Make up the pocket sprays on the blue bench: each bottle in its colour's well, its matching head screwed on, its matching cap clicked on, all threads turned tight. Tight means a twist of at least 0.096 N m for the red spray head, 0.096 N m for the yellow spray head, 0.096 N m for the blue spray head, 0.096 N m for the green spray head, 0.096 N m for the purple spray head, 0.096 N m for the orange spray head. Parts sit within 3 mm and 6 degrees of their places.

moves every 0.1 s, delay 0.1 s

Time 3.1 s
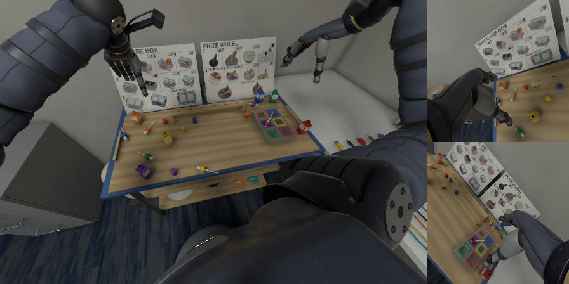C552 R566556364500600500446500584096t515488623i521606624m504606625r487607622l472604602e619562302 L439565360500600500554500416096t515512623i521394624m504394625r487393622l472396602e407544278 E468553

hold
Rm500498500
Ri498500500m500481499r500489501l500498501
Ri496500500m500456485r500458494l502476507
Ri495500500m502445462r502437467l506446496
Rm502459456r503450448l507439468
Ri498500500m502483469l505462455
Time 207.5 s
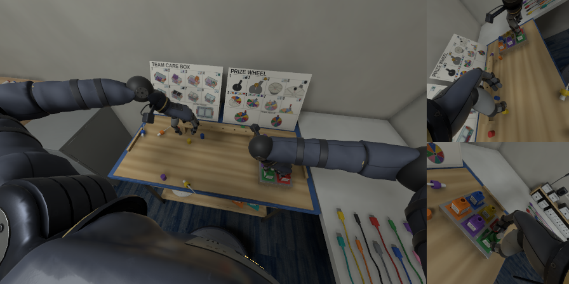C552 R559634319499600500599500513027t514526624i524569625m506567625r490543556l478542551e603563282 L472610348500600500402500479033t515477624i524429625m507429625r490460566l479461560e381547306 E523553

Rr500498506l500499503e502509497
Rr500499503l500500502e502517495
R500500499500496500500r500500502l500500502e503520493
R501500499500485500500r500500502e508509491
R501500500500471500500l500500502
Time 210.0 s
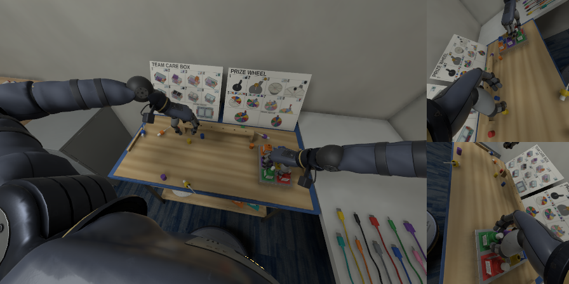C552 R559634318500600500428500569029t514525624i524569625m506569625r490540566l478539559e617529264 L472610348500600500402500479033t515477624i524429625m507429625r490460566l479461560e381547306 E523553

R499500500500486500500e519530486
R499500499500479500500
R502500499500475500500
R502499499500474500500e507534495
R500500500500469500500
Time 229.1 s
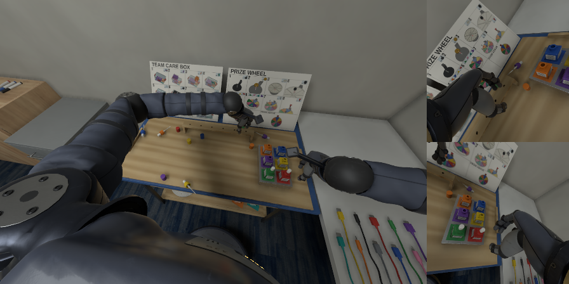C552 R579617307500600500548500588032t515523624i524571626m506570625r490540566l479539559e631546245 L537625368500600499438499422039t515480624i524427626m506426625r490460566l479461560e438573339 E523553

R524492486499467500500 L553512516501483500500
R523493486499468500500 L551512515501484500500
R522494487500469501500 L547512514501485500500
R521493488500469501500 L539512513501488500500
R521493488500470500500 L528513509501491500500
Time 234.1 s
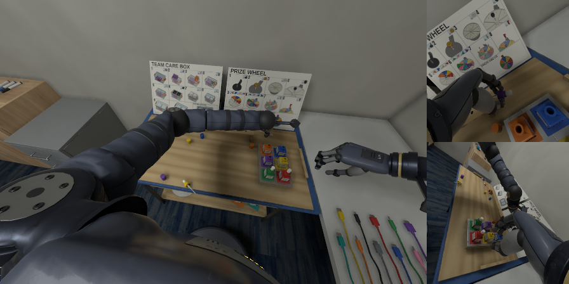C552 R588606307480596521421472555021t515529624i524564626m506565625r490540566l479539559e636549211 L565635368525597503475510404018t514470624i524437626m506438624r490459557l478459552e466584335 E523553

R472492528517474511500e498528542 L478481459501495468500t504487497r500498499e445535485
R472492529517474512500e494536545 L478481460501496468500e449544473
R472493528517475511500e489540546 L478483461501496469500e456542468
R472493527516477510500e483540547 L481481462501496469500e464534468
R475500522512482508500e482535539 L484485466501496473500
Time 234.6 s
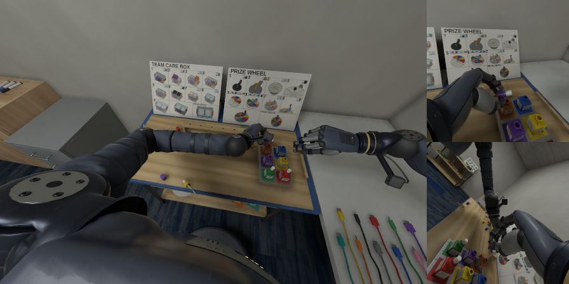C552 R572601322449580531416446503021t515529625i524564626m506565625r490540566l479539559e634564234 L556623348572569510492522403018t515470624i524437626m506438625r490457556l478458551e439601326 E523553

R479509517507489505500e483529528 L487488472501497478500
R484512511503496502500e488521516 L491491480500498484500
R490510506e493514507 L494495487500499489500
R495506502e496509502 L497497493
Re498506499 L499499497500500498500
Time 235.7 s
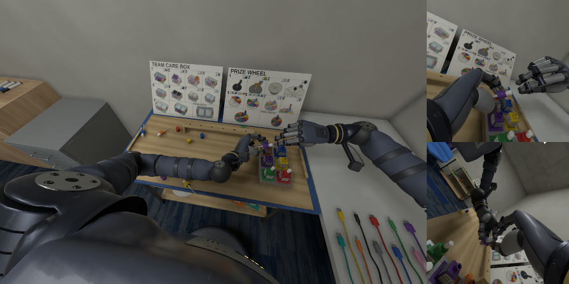C552 R561604330437572531422440481021t515529625i524564626m506565625r490540566l479539559e625579247 L550615335592537515506524403018t515470624i524437626m506438625r490457556l478458551e428613313 E523553

R495512503502499506500e490522502
R492515504501499505500e488524503
R491512505501500502500e489519504
R491508504
R494505502t500505500i500495500m500495500
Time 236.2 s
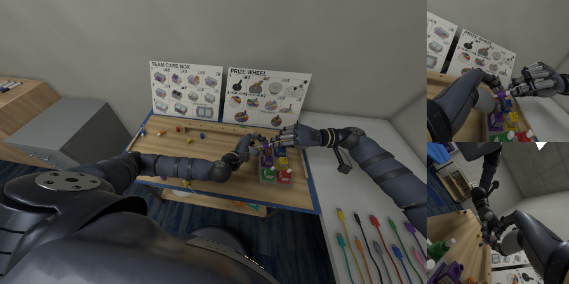C552 R558609332433567531426436479021t515529625i524564626m506565625r490540566l479539559e621588249 L550615335592538515506524403018t515470624i524437626m506438625r490457556l478458551e428613313 E523553

R497502501501499500500t500506500i500494500
Ri500494500m500494500
R500500500t500505500i500493500m500494500
Rt500505500i500494500m500494500
Rt500500499i500493500m500494500
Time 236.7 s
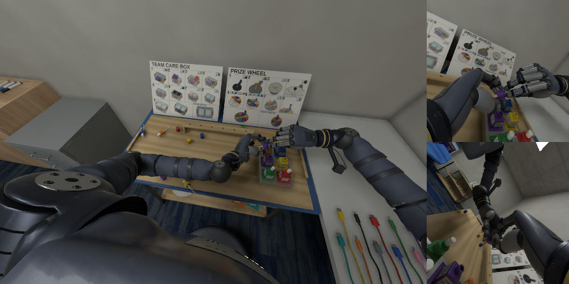C552 R556611333432567532427436478009t515534625i524557626m506558626r490540566l479539559e620589250 L550615335592537515506524403018t515470624i524437626m506438625r490457556l478458551e428613313 E523553

Rt500504499i499496499m500498499
R500500500499501500500t501511497i498495498m500497498r500500499l500500499
Rt502517495i498495497m500496497r500500497l501500497 Lt504487496i498511496m500502500
Rt502517494i498493497m500494496
Rm499492496r500500497l501501497
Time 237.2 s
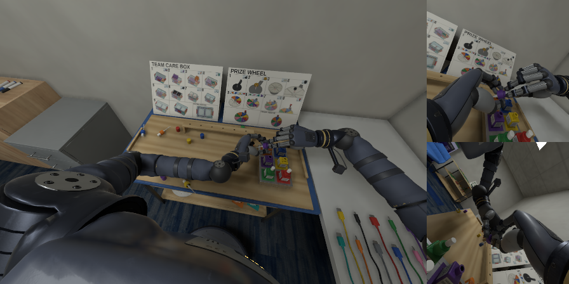C552 R556611333433567532426436479005t515536625i524555626m506556626r490540565l479539558e620589249 L550615335592537515506524403018t515470624i524437626m506438625r490457556l478458551e428613313 E523553

Rt501514495i498491496r500500497l501501498 L500500500
Rl500500498
Rr500500497l500500498 Lt503491498i498509498
Lt501497499i499503499m500501500
R500500499i498492497m500493497r500501497l500501498 L500499499t500501500i500499500m500499500
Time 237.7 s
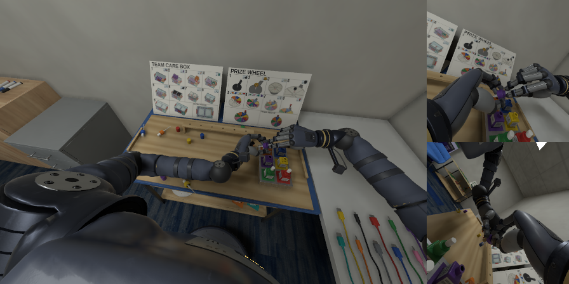C552 R556611333433567532426436479004t515537624i524555626m506556625r490540560l479540554e620589249 L550615335592537515506524403017t515470624i524436626m506439625r490457556l478458551e428613313 E523553

L500499499501500500500t500502500i500498500m500497500
Lt500503500i500497500m500496500
Rt502514495r499501499l500501499 Lt500504500i500496500m500495500
R500500500 L498499500t500506500i500494499m500490500r500502504l500502504
L490496499t500504500i500496499m500492500r500501503l500501503
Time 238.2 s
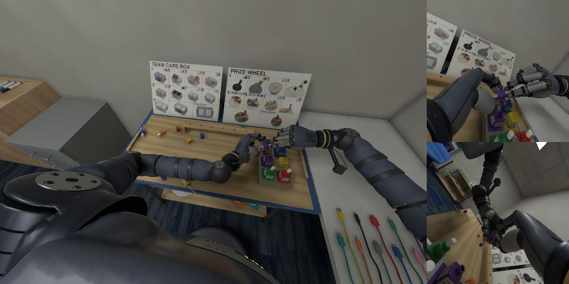C552 R556611332433567532426436479004t515537624i524555626m506556625r490541557l479541552e620589249 L550615334592537515506524403025t515474624i524432626m506435625r490457556l478458551e428613313 E523553

Rr500501499 L479492497499500501500m500496500r500502507l501502506
L468489497500502503500i499500500r500501504l500500503
R499499500501499499500 L460487499503506505500r500500504l500500503e455470505
R501498501501495495500 L457490504506512511500r500500502l500500502e447451510
R502498502500490490500 L457494509509517517500r500500502e446437510
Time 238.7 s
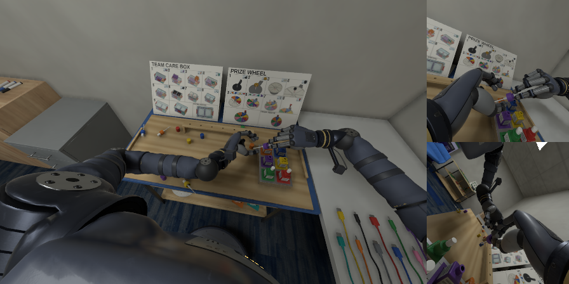C552 R556611332433567532426436478004t515537624i524555626m506556625r490542556l478542551e620589250 L537611333590541512501526403034t515477624i524429625m506429625r490459563l478460557e415606313 E523553

R502497503500485485500 L458497512511521521500
R502496503500482481500 L458498513511522522500r500501502l501500501
R503495503500481480500 L462497511509520520500
R503496502500482481500 L466497510508517518500
R503497502500483483500 L470497509508515516500
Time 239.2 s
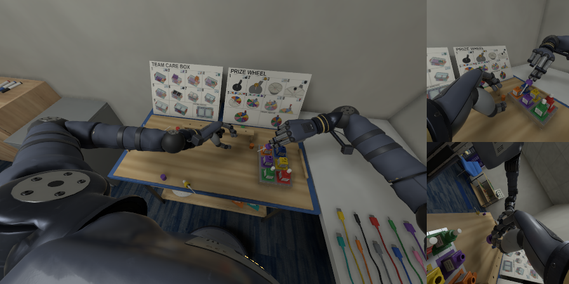C552 R558610333447583516420457457004t515537624i524555626m506556625r490542556l478542551e616579263 L515610338571570493458535416034t515478624i523429625m506429625r490460566l479460559e391573314 E523553

R502497502500485485500 L474497508507513513500
R501497502500487487500 L477498506506512512500
R501498501500488487500 L479499505506512512500
R501498501500488487500e488483516 L479499506506512512500e495476497
R501498501501488487500 L479499506506512512500
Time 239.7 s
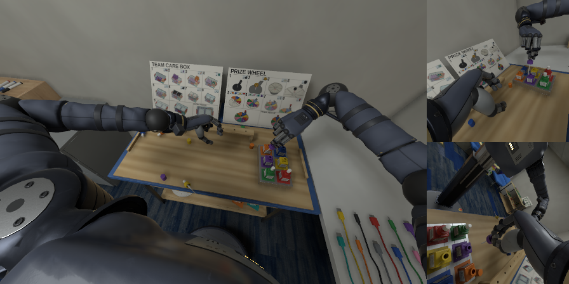C552 R560609334469595504426479436004t515537624i524555626m506556625r490542556l478542551e609570275 L500610342550586489432531433034t515478624i523429625m506429625r490460566l479460559e385555311 E523553

R501498501501488488500 L478498506506512512500
R501498501500488488500 L478499505506513513500
R501499501500488487500 L473499506508515515500
R501500501500488486500e486484512 L467499507509518518500
R501504500500491490500e490485509 L468498507509518518500
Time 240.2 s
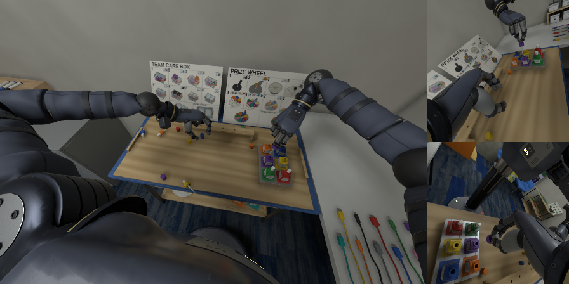C552 R562608334491600501439495421004t515537624i524555626m506556625r490542556l478542551e602563283 L487610345526596491413519455034t515478624i523429625m506429625r490460566l479460559e382550307 E523553

R500507500e495491505 L473499506508515515500
R501507500 L481500505505510511500
R501504500 L489500503503507507500
L495499502502504504500
L497500501
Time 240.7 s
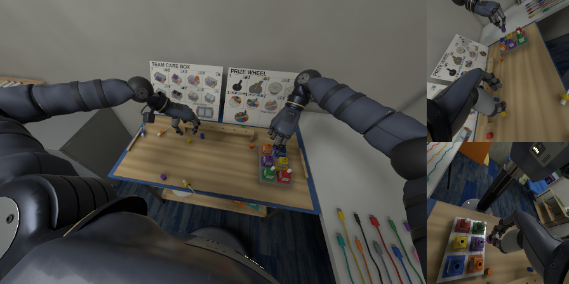C552 R562611334499600500446500416004t515537624i524555626m506556625r490542556l478542551e599559285 L473609348502600499403501478034t515478624i523429625m506429625r490460566l479460559e381549305 E523553

L499500500
hold
hold
R500500500500499500500
hold
L500500499
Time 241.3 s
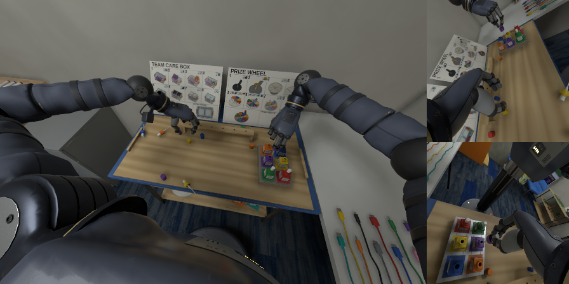C552 R562611334499600500446500416004t515537624i524555626m506556625r490542556l478542551e599559285 L472609348500600500402500479034t515478624i523429625m506429625r490460566l479460559e381549306 E523553

hold
hold
R501501500498500502500
R501503501496500504500
R501505501495500504500
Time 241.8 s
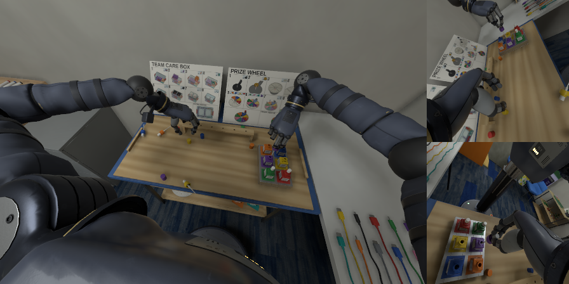C552 R562611334498600498446497416004t515537624i524555626m506556625r490542556l478542551e599559285 L472609348500600500402500479034t515478624i523429625m506429625r490460566l479460559e381549306 E523553

R501507501495500504500
R500511501
R500516500
R500522499
R500524500
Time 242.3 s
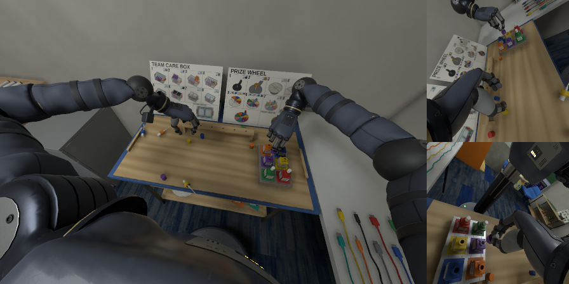C552 R562617334493599493447490416004t515537624i524555626m506556625r490542556l478542551e596563287 L472609348500600500402500479034t515478624i523429625m506429625r490460566l479460559e381549305 E523553

R500522500
R500517500
R500513500
R500510500
R500506500
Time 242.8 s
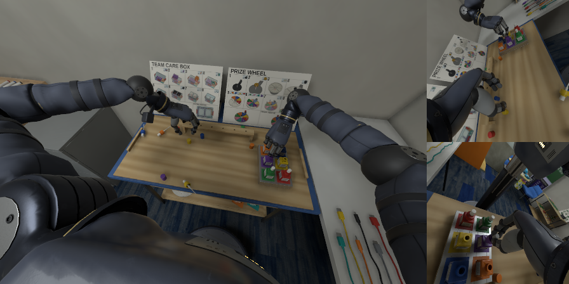C552 R562627334493600493447490416004t515537624i524555626m506556625r490542556l478542551e594569287 L472609348500600500402500479034t515478624i523429625m506429625r490460566l479460559e381549305 E523553

hold
hold
R501502500500514500500e512501494
R501502499500529500500
R502502498500543500500e542506468
R502503498500553500500
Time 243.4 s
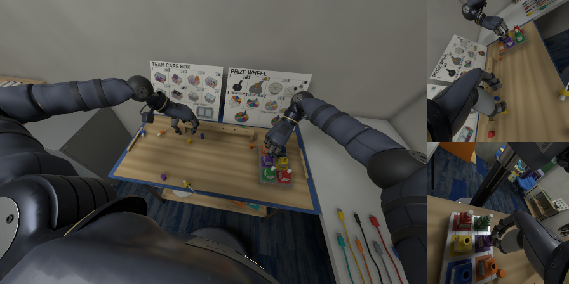C552 R563628335492600494431491428004t515537624i524555626m506556625r490542556l478542551e599570284 L472610348500600500402500479034t515478624i523429625m506429625r490460566l479460559e381549305 E523553

R502503498500559501500e551505449
R501502498500559501500
R500502498500554501500
R500502498501548501500e527489462
R500503498501542501500
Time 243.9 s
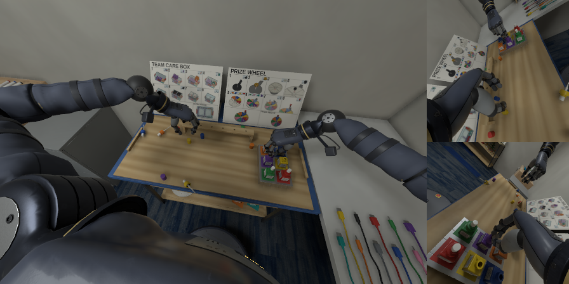C552 R562628334492600503402491518004t515536624i524555626m506556625r490542556l478542551e621571261 L472609348500600500402500479034t515478624i523429625m506429625r490460566l479460559e381549306 E523553

R500502499500535501500e513480483
R499502499500530501500t503514495m500493496r500501499l500500499
R500502499500527500500e505481495
R500502498500526500500
R499502498500528500500
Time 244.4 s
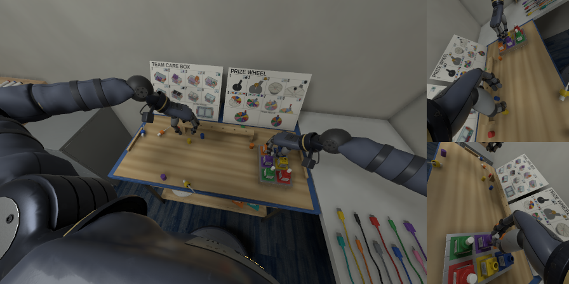C552 R562628334495600508431490572004t515537624i524555626m506556625r490543556l478542551e628561252 L472609348500600500402500479034t515478624i523429625m506429625r490460566l479460559e381549306 E523553

R499502499500530500500
R499502500500531500500 L501500500
R499502500500534500500
R499502500500544500500e486525517
R499502501501554500500
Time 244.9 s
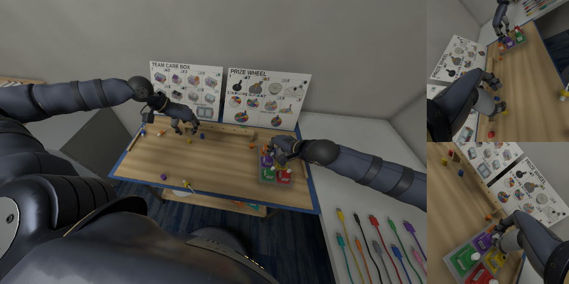C552 R562629334500600510478490597004t515537624i524555626m506556625r490543556l478542551e627568252 L472610348500600500402500479034t515478624i523429625m506429625r490460566l479460559e381549306 E523553

R498502501501559500500e465527542
R498502501500560500500
R499502502500560499500e451524544
R498502501499559499500e452506544
R498503501499555500500e458471547
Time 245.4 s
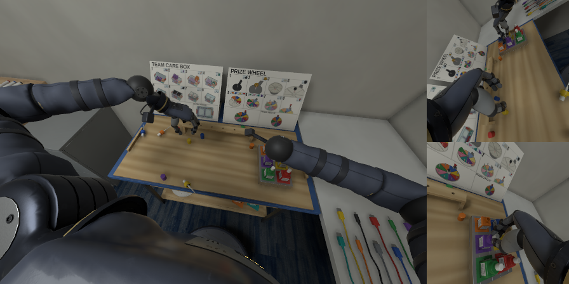C552 R562628334507600507572490569004t515537624i524555626m507556625r490543556l478542551e609581271 L473609348500600500402500479034t515478624i523429625m506429625r490460566l479460559e381549306 E523553

R499502501499552499500e464450543
R501501501499546499500e467456533
R500501501499539500500t503513496e473472521
R500501501499526500500t502506499i499496499m500496499e480484513 L500500500
R500501500499512500500t500499500i500501500m500500499e489489507
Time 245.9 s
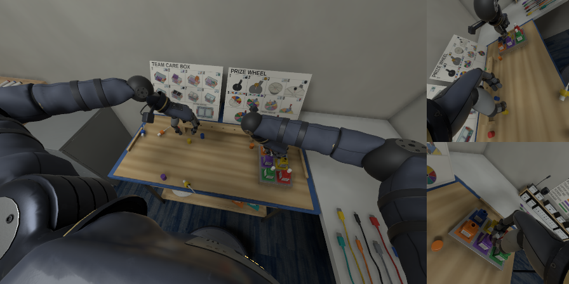C552 R562628334510600498599490488004t515537624i524555626m507556624r490543556l478542551e591564289 L473610348500600500402500479034t515478624i523429625m506429625r490460566l479460559e381549306 E523553

Rt500498500i500502500m500502500
Rt500497500i500503500m500503500
Rt500497500i500504500m500504500
Rt500492500i501511499m500509500r500498502l500499502
R501500499t501491500i500512499m500510500r500499504l500499503
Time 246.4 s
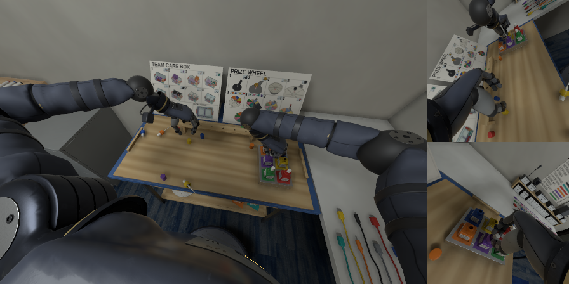C552 R561629334509599496597490478011t514533624i524558626m507560625r490543556l478542551e588562291 L472610348500600500402500479034t515478624i523429625m506429625r490460566l479460559e381549305 E523553

Ri499509500m500507501r500497505l501498506
R501500500500494501500r500499506l500500504e501491501
R501500500499481502500l500500502e508479498
R501501500498466503500r500500504l500500502
R501502499497452503500i500499500e527479486
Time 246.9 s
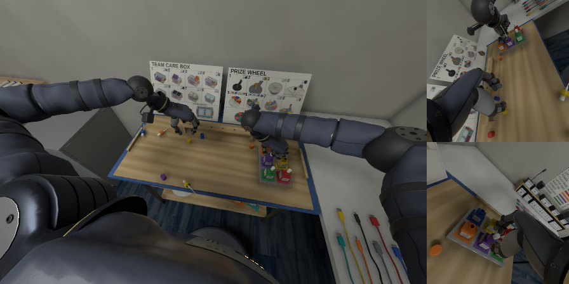C552 R562629334509600497599491490030t515525624i523570625m507569625r490540563l478540556e590557290 L472610348500600500402500479034t515478624i523429625m506429625r490460566l479460559e381549305 E523553

R502502499497443504500r500500502 L501499499
R502502499498440504500l501500502
R501503499498440504500r500500501
R501502499499440504500
R501502499499440504500l500499501e538486460
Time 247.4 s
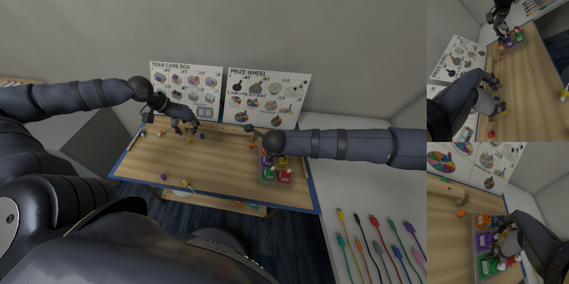C552 R562631334505600498562499579030t515524624i523569625m507569625r490540566l479540559e608549279 L472610348500600500402500479034t515478624i523429625m506429625r490460566l479460559e381549306 E523553

R501502499500441504500
R501502500501449504500e516483477
R501501501501469503500
R500499502501485501500
R500500501500492501500
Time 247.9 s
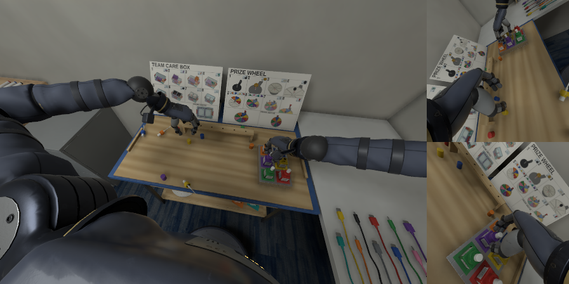C552 R562632334501600500474500597030t515524624i523569625m507569625r490540566l479539560e619541265 L472610348500600500402500479034t515478624i523429625m506429625r490460566l479460559e381549306 E523553

R501500501500493501500
R501500501500493500500
R501501500500492500500
R499500500500492500500
R499500500500493500500
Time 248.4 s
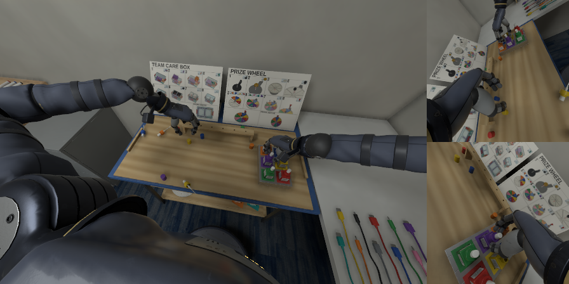C552 R562632334500600500460500592030t515524624i523569625m507569625r490540566l479539560e618538266 L472610348500600500402500479034t515478624i523429625m506429625r490460566l479460559e381549306 E523553

R500500500500493500500
R500501500500492500500
R500501499500492500500
R500500499499492500500e484482510
R501499501500492500500e485484509
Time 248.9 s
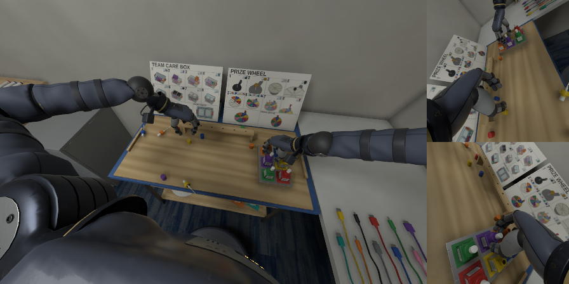C552 R562633334500600500447500585030t515524624i523569625m507569625r490540566l479539560e614531269 L472610348500600500402500479034t515478624i523429625m506429625r490460566l479460559e381549306 E523553

R501500502501493500500e494495504
R500501500500493500500e506508497
R499501499499487500500e524534486
R500501499500481500500
R502501499500478500500
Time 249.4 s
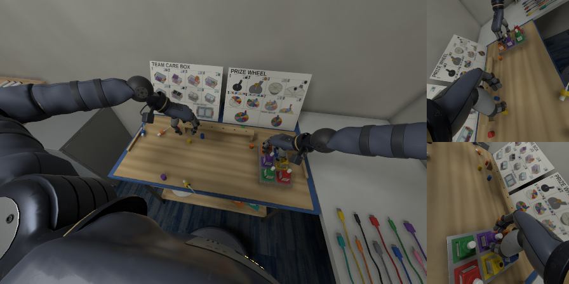C552 R562632334500600500434500575030t515524624i523569625m507569625r490540566l479539560e615533269 L473610348500600500402500479034t515478624i523429625m506429625r490460566l479460559e381549305 E523553

R502501499500477500500
R500500500500476501500
R499500500500470500500e497527505
R499501500500459500500
R500501501500449500500e478521526
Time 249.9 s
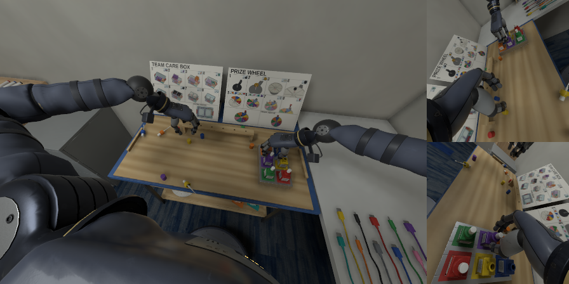C552 R562633334500600500408500539030t515524624i523569625m507569625r490540566l479539560e621554264 L472610348500600500402500479034t515478624i523429625m506429625r490460566l479460559e381549306 E523553

R500501500500443500500
R499499500500443500500e462508537
R499499500500452500500
R500500500500466499500t500504500i500495500m500495500
R501501500500483499500
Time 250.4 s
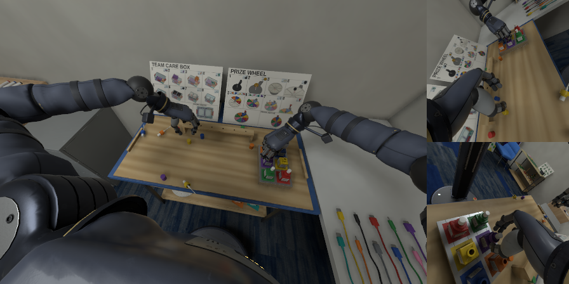C552 R562633334499600500414499449030t515524624i523569625m507569625r490540566l479539560e606562280 L473610348500600500402500479034t515478624i523429625m506429625r490460566l479460559e381549305 E523553

R501500500t500504500i500495500m500495500
Rt500504500i500497500m500496500
R500500500500504499500t500502499m500498499
R500501501500516499500t501513496i499494498m499494497r500500498l500501498e511497492 L499500500
R500501500500530500500t502522492i498490496m499490495r500500497l501500497
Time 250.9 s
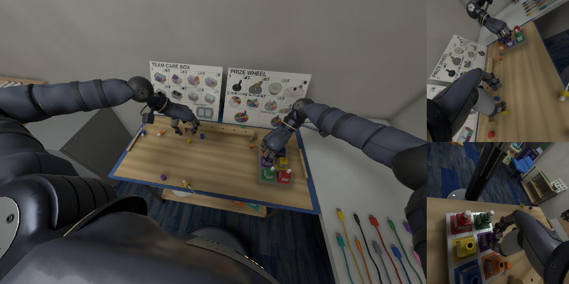C552 R562633334500600500422500438021t515528625i524564626m507564626r490540566l479539560e603563282 L472610348500600500402500479034t515478624i523429625m506429625r490460566l479460559e381549306 E523553

R501501500500545500500t503524492i498489496m499489496l501501497e533494471
R501501499500555500500t503524491i498488496m500489495r500500497l501501497
R501500499501557500500t504524491m500488495r500500497e534485464
R500500499501554501500t504523492m500489495r500500497l500500498 L500500500
R500499500501542501500t503522492i499489496r500500497l500500498e514475482 Le500502501
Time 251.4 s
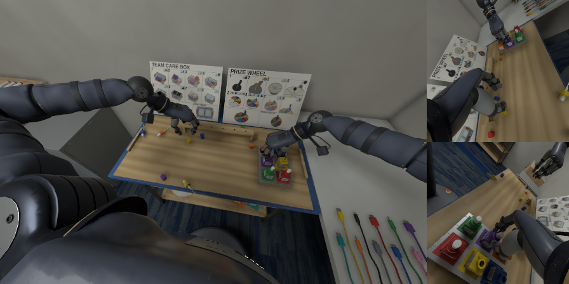C552 R562633334501600500401501513017t514530623i523562625m506563625r490540562l479540556e618558268 L472609348500600500402500479034t515478624i523429625m506429625r490460566l479460559e381549306 E523553

R500499500501529501500t503520493i499490497m499490496l500500498
R500500500500523500500t503519494m499491497r500501497l500501498
R500501500500522500500t503518494i498491497l500501498
R499500500500521500500m500492497e483457514
R500500500500520499500t503516495i498492497m500493497r499501499l500501499e472449521
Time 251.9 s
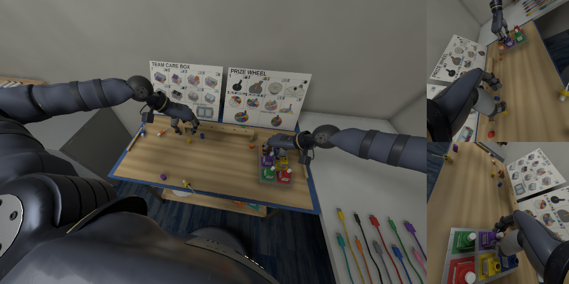C552 R562633334500600500425500566017t514530623i524562625m506563625r490541558l479541552e620544264 L472609348500600500402500479034t515478624i523429625m506429625r490460566l479460559e381550305 E523553

R501500501500515499500l500501499e472459519
R499500499500510500500r499501499e483478510
R498501498499508501500r500501499
R500500499499508501500
R502500500500509500500t504518494i499491497m500492496r500501499e521528486
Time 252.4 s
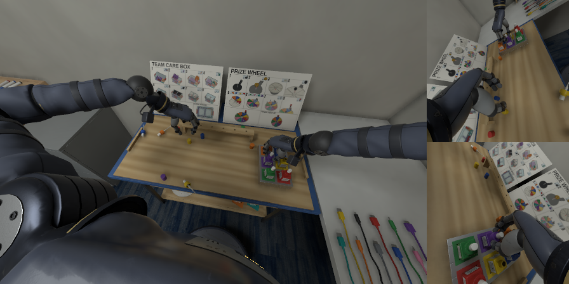C552 R562633334500600500443500582017t514530623i523562625m506563625r490542556l478542551e612530270 L472610348500600500402500479034t515478624i523429625m506429625r490460566l479460559e381550305 E523553

R501500500500509500500t504519494m500491496
R500500501500508500500i499490497r500501500
R500500501500508500500t503520494i498490497
R500500500500508500500
R500500500500508500500t503519494
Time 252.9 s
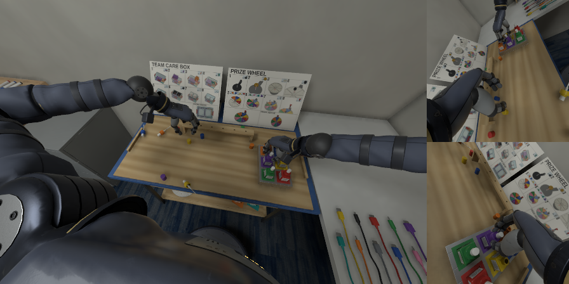C552 R562634334500600500456500590017t515530624i524562625m506563624r490543556l478542551e619540265 L472610348500600500402500479034t515478624i523429625m506429625r490460566l479460559e381550305 E523553

R500500500501508500500
R500500500500509500500
R500499500500508500500
R500500500500508500500 L500500500
R500500500500514500500t503518494m499492497
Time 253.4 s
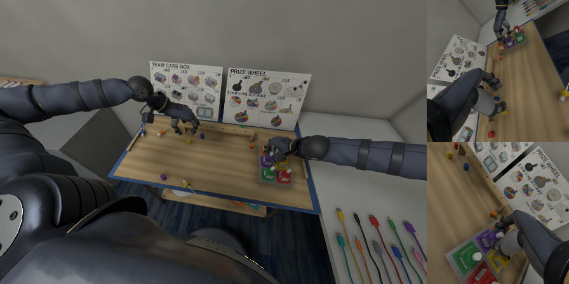C552 R562633334500600500470500595017t515530624i524563625m506563624r490543556l478542551e621545264 L472610348500600500402500479034t515478624i523429625m506429625r490460566l479460559e381550305 E523553

R500500499500532500500e497518506
R500500500500549499500
R500500501500558499500e476521530
R499500501500561500500
R499500500500562500500e463520536
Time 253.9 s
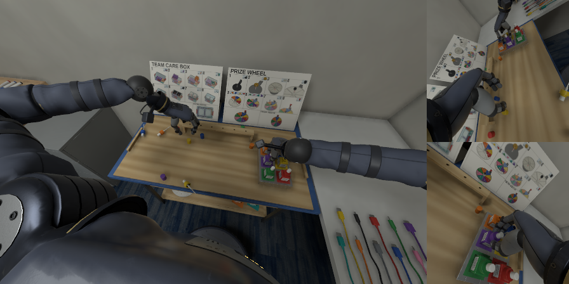C552 R562633334499600500535500594017t515530624i523563625m505563624r490543556l478542551e617554270 L472609348500600500402500479034t515478624i523429625m506429625r490460566l479460559e381550306 E523553

R500501499500561499500
R500500500499561499500e461519529
R499500500499558499500
R499500499499549499500e472514516
R499501499499536500500t502512496i499493498m500495498e480502512
